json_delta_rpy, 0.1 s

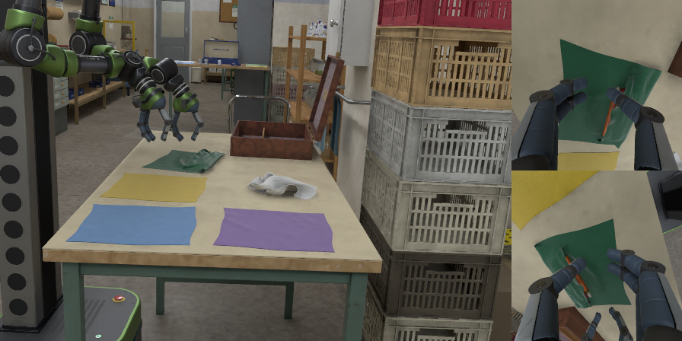R 337 -80 947, 14 -4 -99, -91 38 -14, 30, tips 0 -24 146, 12 23 147, -12 23 147. L 409 96 917, 5 -2 -100, 100 -4 5, 28, tips 0 23 146, 12 -22 147, -12 -22 147. Base. Camera 666 -1804 1286, -1 97 -25, 100 2 5

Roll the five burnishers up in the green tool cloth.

{"left": {"position": {"x": -3.2, "y": 2.8, "z": 3.3}, "rotation": {"roll": 0.2, "pitch": 0.7, "yaw": 0.0}, "grip": 0.24}}
